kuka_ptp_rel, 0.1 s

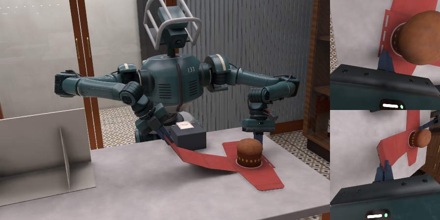R joints 111 51 -106 100 -56 64 47, 477 -144 122, 5 53 -85, 8 84 53, 2. L joints 73 55 -73 115 -107 82 -128, 466 200 16, 27 -13 -95, -13 -99 10, 0. Torso joints 256. Base. Camera 1455 -385 571, -92 22 -32, 25 97 -6

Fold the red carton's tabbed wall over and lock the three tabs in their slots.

R: PTP_REL {A1 0.01, A2 0.05, A3 0.05, A4 -0.03, A5 0.04, A6 0.09, A7 -0.04}
R: GRIP(0.0)
